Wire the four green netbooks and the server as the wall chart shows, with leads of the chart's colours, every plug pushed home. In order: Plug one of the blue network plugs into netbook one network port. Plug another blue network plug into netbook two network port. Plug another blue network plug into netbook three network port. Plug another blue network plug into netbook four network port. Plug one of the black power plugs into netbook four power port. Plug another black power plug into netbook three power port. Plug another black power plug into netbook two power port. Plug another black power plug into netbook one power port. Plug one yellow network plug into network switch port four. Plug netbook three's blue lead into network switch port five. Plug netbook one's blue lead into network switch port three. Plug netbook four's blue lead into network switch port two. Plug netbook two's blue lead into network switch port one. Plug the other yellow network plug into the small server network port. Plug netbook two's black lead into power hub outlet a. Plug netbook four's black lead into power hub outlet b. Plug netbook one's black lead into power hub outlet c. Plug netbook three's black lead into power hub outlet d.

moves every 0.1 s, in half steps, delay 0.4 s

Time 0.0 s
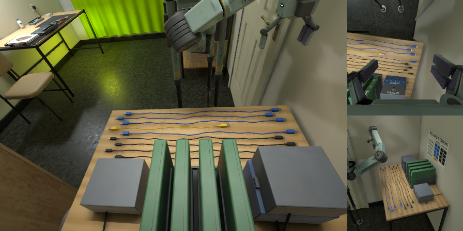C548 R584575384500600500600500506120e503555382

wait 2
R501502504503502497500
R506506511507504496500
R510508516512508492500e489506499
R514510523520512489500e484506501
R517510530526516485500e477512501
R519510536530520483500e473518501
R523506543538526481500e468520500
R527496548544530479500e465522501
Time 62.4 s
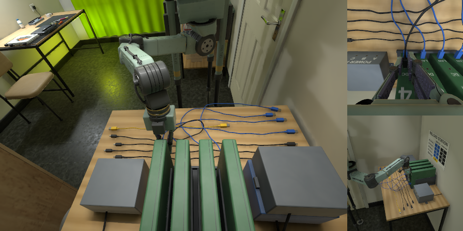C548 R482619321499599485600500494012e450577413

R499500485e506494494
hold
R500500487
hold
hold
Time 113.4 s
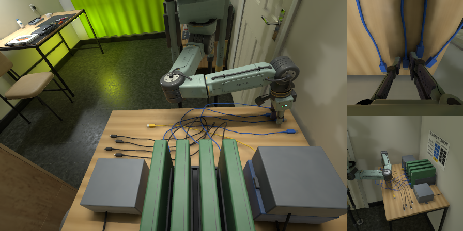C548 R596645363526596498506500600021e492601374

hold
hold
hold
R500492500
R498476501
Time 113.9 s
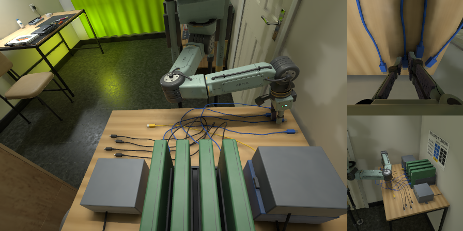C548 R596645363526596498506500600014e492601374

R490460495500510500500
R475450481500524500500
R462454469500538500500e475464513
R456472462500548500500e468468517
R453486461500552500500
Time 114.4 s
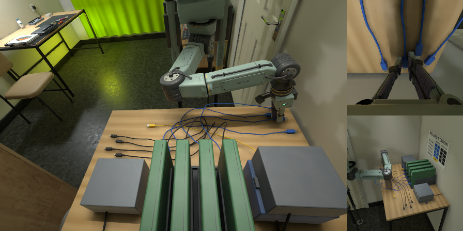C548 R596641363526596498507500600014e492600374

R450492458500554500500
R452492457501552502500
R450496458501554502500
R450496460500552500500e477484514
R448496458498554501500e474478517
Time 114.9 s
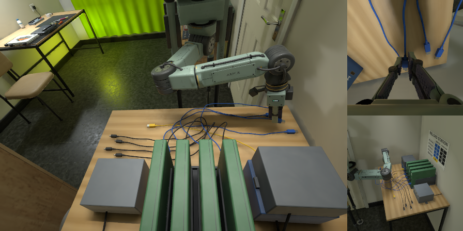C548 R585633354524596489544500590014e485593377

R450498460498552501500
R450502460500554500500
R450500460500552500500
R448502458501554502500
R448502458501552502500e492486507
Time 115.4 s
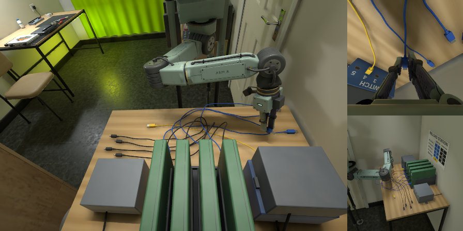C548 R572632343515596479581500559014e478589381

R452504459500550500500e492486507
R459506459498544501500
R468512460498532501500
R482514466500518500500
R492514475500508500500
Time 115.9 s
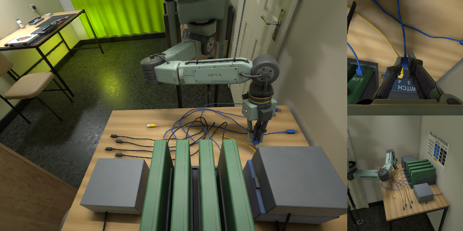C548 R559632333504597475599500515014e475587384

R499510484
R501508489
R500504494
hold
hold
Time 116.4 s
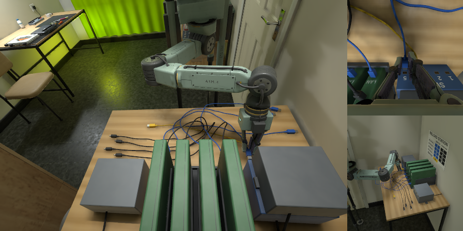C548 R553635324498597474600500494014e475587383

hold
R499500496
R499500492
R501500489
R501500489
R498500488
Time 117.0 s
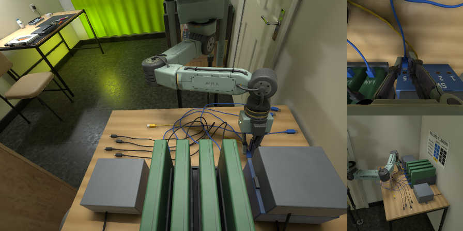C548 R553636323498597474600500494014e476588383

R498500488
R498500488
R501500489
R501500489
R501500489
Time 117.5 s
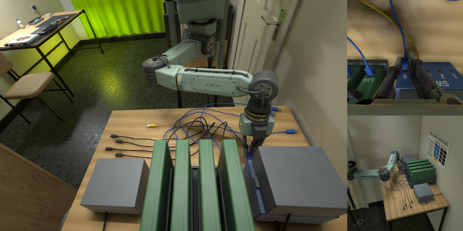C548 R553636320498597474600500494014e477588382

R500500487
R499500485e504494499
R499500485
R499502485
R499502484
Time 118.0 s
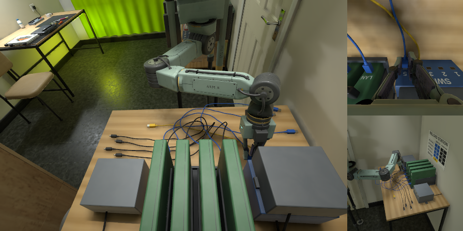C548 R553636317498597474600500494014e478588381

hold
hold
R499502496
R501502502
hold
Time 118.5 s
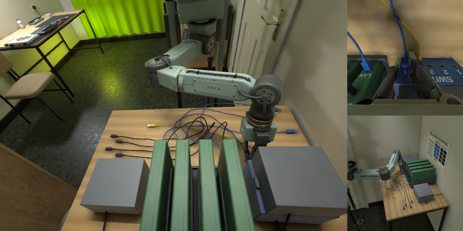C548 R552636316498597475600500494014e479588381

hold
R501500502500500500510
R501500502500500500507
hold
hold
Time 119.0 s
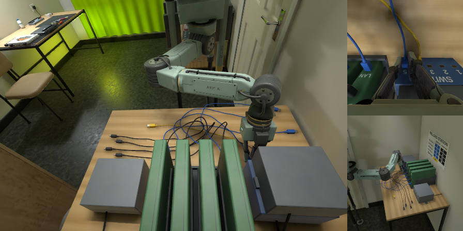C548 R552636316498596474600500494014e478588381

R498498501
R499484504
R504466513500498500500
R520450540500486500500e494472508
R536444570500472500500e491468511
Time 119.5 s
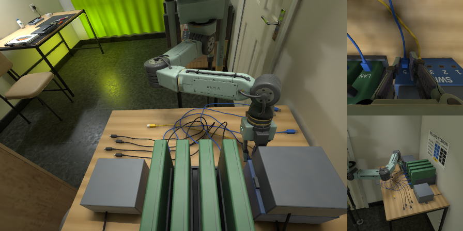C548 R553636316498596474600500494021e478588381

R554456590500460500500
R566472602502450499500
R571490605503446501500
R572498600503446501500e515504489
R574502600502444499500e521502487
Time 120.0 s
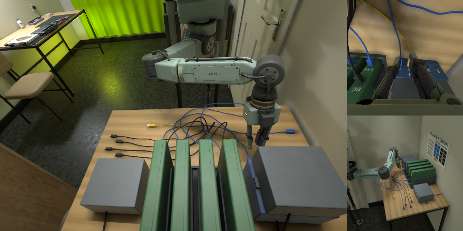C548 R558626326502596473600500507021e477583383

R574502600502444499500
R572500600502444499500
R571500598502444499500
R566502590502448499500e547502478
R559502581502454499500
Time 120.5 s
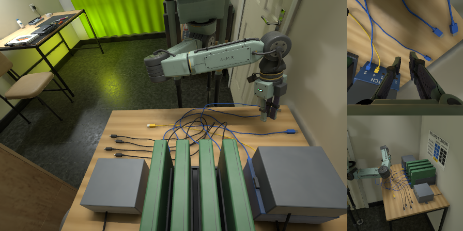C548 R576623353514596477585500553021e480583381

R544500561500466500500
R531500542502476499500
R519500525502486499500
R511500515501492497500
R504500507499496498500
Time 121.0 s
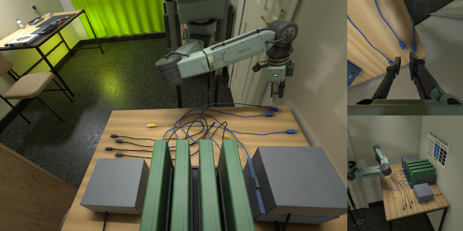C548 R593623376522597486553500585021e491584375

R501500502500498500500
hold
hold
R500516500
R502536499
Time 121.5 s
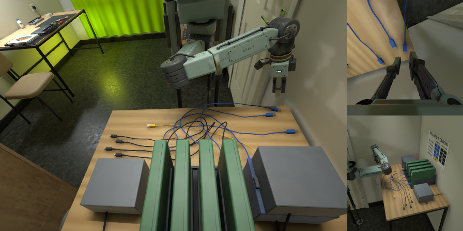C548 R597623381524596488544500590021e495584373

R501556497
R501566497e493530498
R500566500e494524500
R500558500
R500544500
R500528500
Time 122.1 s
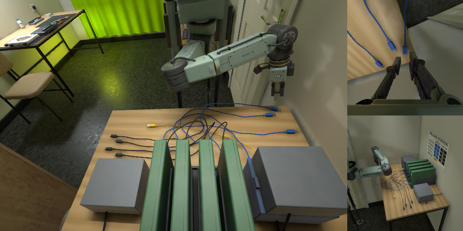C548 R597630381523597489544500590021e495588373

R500516500
R500510500
R500506500
hold
hold
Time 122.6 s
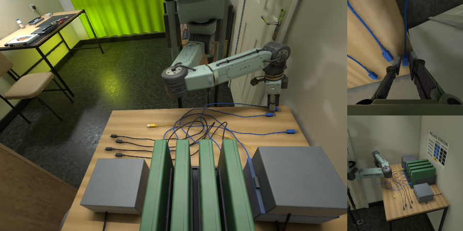C548 R597643381523597489544500590021e494594373

R500502500500500500479
hold
hold
hold
hold
hold
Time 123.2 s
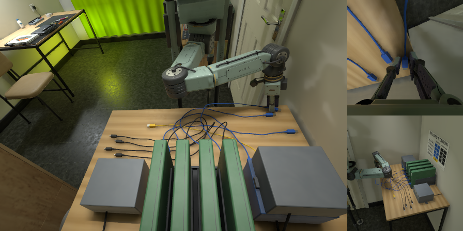C548 R597645381524597489544500590020e494595373

hold
hold
R500492500
R497478499
R490466484500510500500
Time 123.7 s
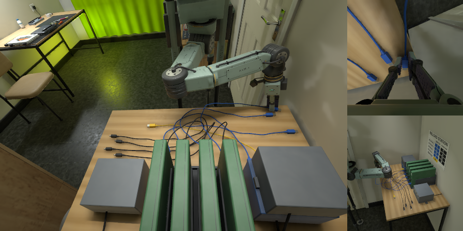C548 R597645381524597489544500590014e494595373

R478460459500528500500
R467468435500542500500
R463482422500548500500e473480513
R461492416500552500500e475482513
R459494415500552500500e479486511
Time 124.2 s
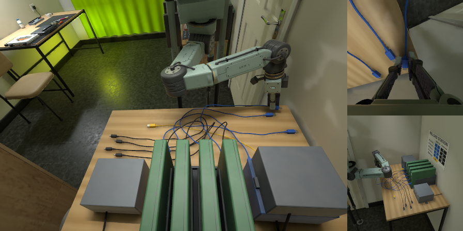C548 R596640378523597487548500587014e493593373

R459494417500552500500e486486509
R460496419498552501500
R459498417498554501500
R460500419498552501500
R459502417501552502500
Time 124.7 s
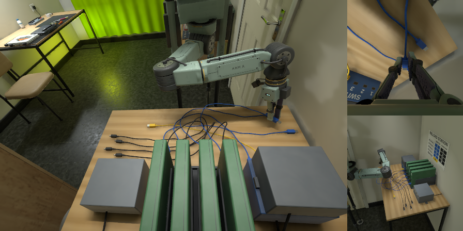C548 R586636358516597480581499558014e487589376

R462502420500548500500e509492497
R467502427498542501500e511490496
R474502437498532501500e509492497
R485502455498518501500
R494502468
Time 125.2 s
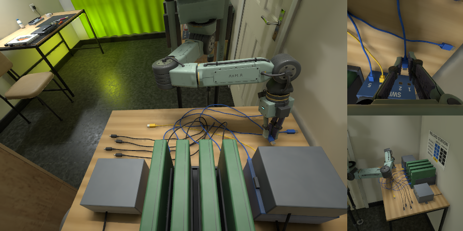C548 R575636336504597476599500514014e486587377

R497502480
R500502487500500500500
R500500494
hold
R500500500
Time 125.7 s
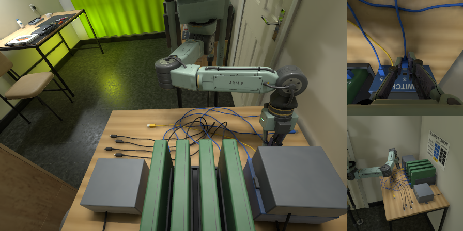C548 R570636323499597474600500494014e489586376

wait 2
R501500497
R500500494
R501502489
R500502487
R500500487
R498500488
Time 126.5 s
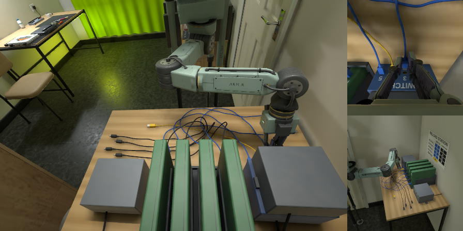C548 R570636322499597474600500494014e489586375

R499500490
R499500490
R501500489
R500500487
R500500487
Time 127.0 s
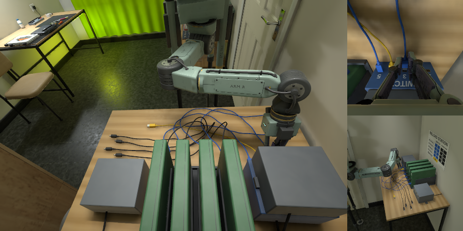C548 R570636319499597475600500494014e490587375

R500500487
R499500485
R499502484
R499502484
hold
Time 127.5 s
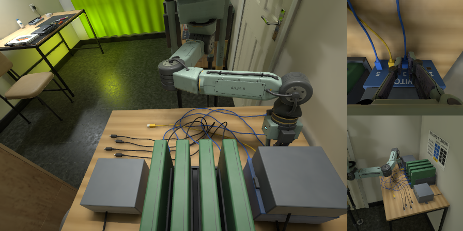C548 R570636316498597475600500494014e492587374

hold
R501502496
R501502502
hold
hold
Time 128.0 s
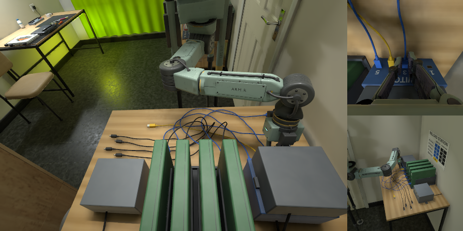C548 R569636315498597476600500494014e493588374

R501500502500500500510
R501500502500500500507e497490503
Re497490503
hold
R500498500
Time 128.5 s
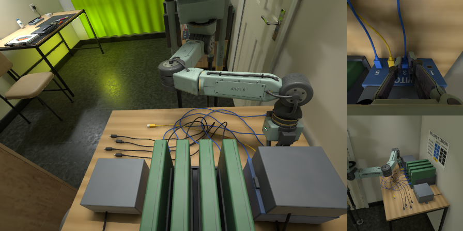C548 R569636315499597474600500494014e492588374

R499486503
R502468512500498500500
R513450533500484500500
R525442555500468500500
R531454559500458500500
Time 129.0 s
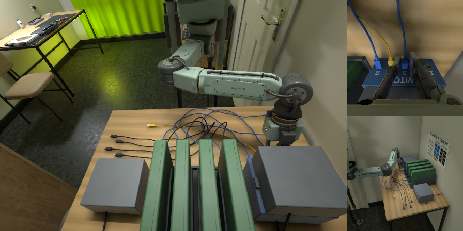C548 R570636315499597474600500494021e492586374

R534472552500452500500e493492504
R538488542500448500500e498500501
R537496534500446500500e503508497
R537500530502446499500e508516493
R537500530502446499500e510516492
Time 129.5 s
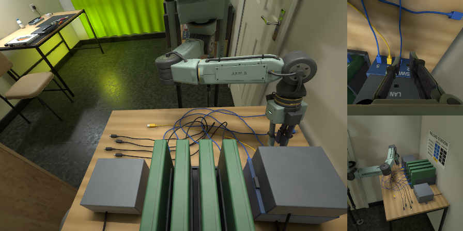C548 R574625325504597474599500514021e490582376

R537500528500448500500e509512495
R535500528500448500500
R537500528500448500500
R537500528500448500500
R535502528502448499500
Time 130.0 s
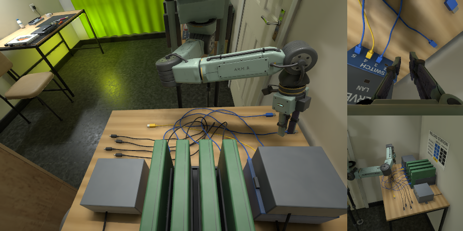C548 R584623334515597479581500558021e491584375

R534502526502448499500e520510491
R532500525500452500500
R529500522500460500500
R521500518500470500500
R512500511500480500500
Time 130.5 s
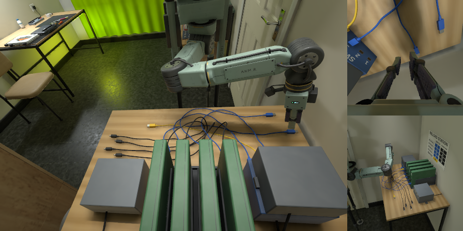C548 R593623342523597488545500589021e495588373

R509500508500488500500
R506500504500492500500
hold
hold
hold
